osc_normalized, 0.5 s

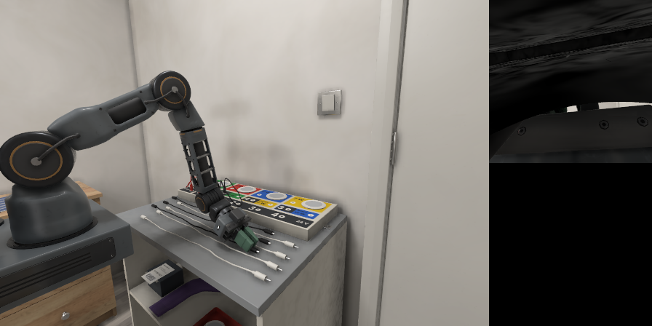R 427 -261 803, 1 -86 -50, 100 1 1, 12. Base. Camera -15 -639 1140, 74 65 -18, 66 -75 -3

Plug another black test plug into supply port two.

[-0.002, 0.020, 0.147, 0.000, 0.000, 0.000, 1.00, 0.000, 0.000, 0.000]
